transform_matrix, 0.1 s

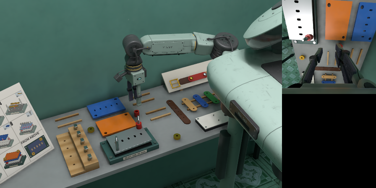R 624 281 919, 0 0 -100, 99 17 0, 38. Base. Camera -557 571 1774, 80 -21 -57, -29 -96 -5
matrix: -0.173 0.985 -0.003 0.624 0.985 0.173 -0.001 0.281 0.000 -0.003 -1.000 0.919; gripper: 0.038
base: 0.000 0.000 0.000

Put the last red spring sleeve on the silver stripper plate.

matrix: -0.060 0.998 -0.003 0.665 0.998 0.060 0.000 0.273 0.000 -0.003 -1.000 0.876
